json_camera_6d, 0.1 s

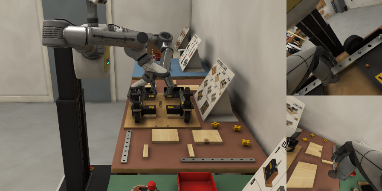R 81 -14 1368, 6 95 32, 93 6 -37, 36, tips 14 24 134, 25 77 136, 7 77 135, -11 77 131. L -35 29 1901, 4 93 35, 100 -2 -7, 36, tips 14 -24 134, 25 -77 135, 6 -76 135, -11 -77 131. Base. Camera 1508, -2 -95 -33
{"right": {"position": [0.081, -0.014, 1.368], "rotation": [0.369, -0.320, 0.873, 0.927, 0.064, -0.369], "gripper": 0.036, "thumb": [0.014, 0.024, 0.134], "index": [0.025, 0.077, 0.136], "middle": [0.007, 0.077, 0.135], "ring": [-0.011, 0.077, 0.131]}, "left": {"position": [-0.035, 0.029, 1.901], "rotation": [0.056, -0.357, 0.933, 0.998, -0.019, -0.067], "gripper": 0.036, "thumb": [0.014, -0.024, 0.134], "index": [0.025, -0.077, 0.135], "middle": [0.006, -0.076, 0.135], "ring": [-0.011, -0.077, 0.131]}, "base": [0.000, 0.000, 0.000]}

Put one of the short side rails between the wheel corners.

{"right": {"position": [0.081, -0.014, 1.368], "rotation": [0.369, -0.319, 0.873, 0.927, 0.063, -0.369], "gripper": 0.036, "thumb": [0.014, 0.024, 0.134], "index": [0.025, 0.077, 0.136], "middle": [0.007, 0.076, 0.135], "ring": [-0.011, 0.077, 0.131]}, "left": {"position": [-0.035, 0.013, 1.896], "rotation": [0.055, -0.357, 0.933, 0.998, -0.019, -0.066], "gripper": 0.036, "thumb": [0.014, -0.024, 0.134], "index": [0.025, -0.077, 0.135], "middle": [0.006, -0.076, 0.135], "ring": [-0.011, -0.077, 0.131]}, "base": [0.000, 0.000, 0.000]}
